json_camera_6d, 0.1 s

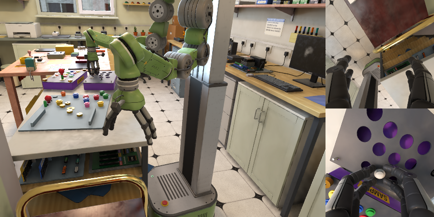R -486 -250 1555, -4 91 41, 60 35 -72, 15, tips 18 -16 146, 18 15 146, -18 16 146, -18 -15 146. L -103 78 685, -3 91 41, -95 -15 27, 126, tips 18 74 147, 18 -74 147, -18 -74 147, -18 74 147. Base. Camera 494, 3 -91 -41
{"right": {"position": [-0.486, -0.250, 1.555], "rotation": [0.796, -0.223, 0.563, 0.605, 0.349, -0.716], "gripper": 0.015, "thumb": [0.018, -0.016, 0.146], "index": [0.018, 0.015, 0.146], "middle": [-0.018, 0.016, 0.146], "ring": [-0.018, -0.015, 0.146]}, "left": {"position": [-0.103, 0.078, 0.685], "rotation": [-0.306, 0.382, -0.872, -0.951, -0.155, 0.267], "gripper": 0.126, "thumb": [0.018, 0.074, 0.147], "index": [0.018, -0.074, 0.147], "middle": [-0.018, -0.074, 0.147], "ring": [-0.018, 0.074, 0.147]}, "base": [0.000, 0.000, 0.000]}

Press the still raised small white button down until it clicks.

{"right": {"position": [-0.489, -0.255, 1.550], "rotation": [0.796, -0.223, 0.563, 0.605, 0.348, -0.716], "gripper": 0.013, "thumb": [0.018, -0.014, 0.146], "index": [0.018, 0.013, 0.146], "middle": [-0.018, 0.014, 0.146], "ring": [-0.018, -0.013, 0.146]}, "left": {"position": [-0.103, 0.078, 0.685], "rotation": [-0.306, 0.382, -0.872, -0.951, -0.155, 0.267], "gripper": 0.126, "thumb": [0.018, 0.074, 0.147], "index": [0.018, -0.074, 0.147], "middle": [-0.018, -0.074, 0.147], "ring": [-0.018, 0.074, 0.147]}, "base": [0.000, 0.000, 0.000]}
